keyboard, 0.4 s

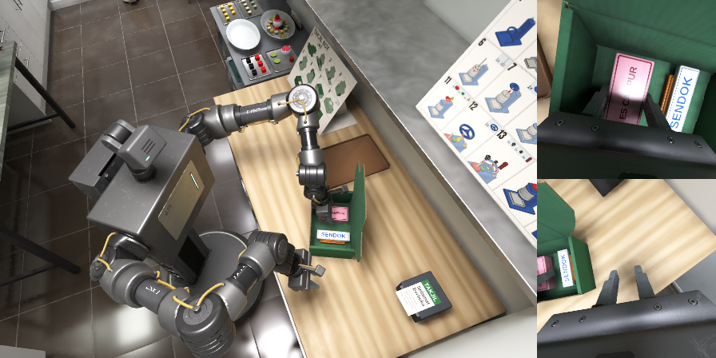R 55 1030 279, 48 88 -6, -13 0 -99, 29. L 143 1155 563, 34 94 -4, -12 0 -99, 58. Base. Camera 1183, -7 84 54, 100 9 0

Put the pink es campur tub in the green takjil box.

L> d1 f2 z13
